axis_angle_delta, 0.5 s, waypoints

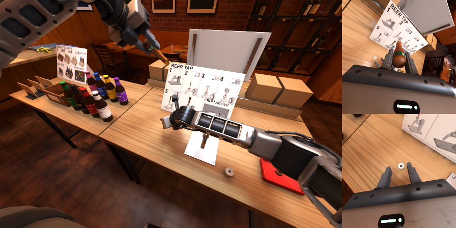R 519 137 77, 52 45 -73, 66 -75 0, 42. L 532 193 405, 66 -36 -67, 0 -88 47, 30. Base. Camera 121 21 496, 72 19 -67, 25 -97 0

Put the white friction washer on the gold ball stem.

right position: 1.8 1.4 -1.8; rotation: 0.31 -0.17 0.93 2.1
left position: 0.0 0.0 0.0; rotation: -0.74 -0.59 -0.32 0.1; gripper: 0.0
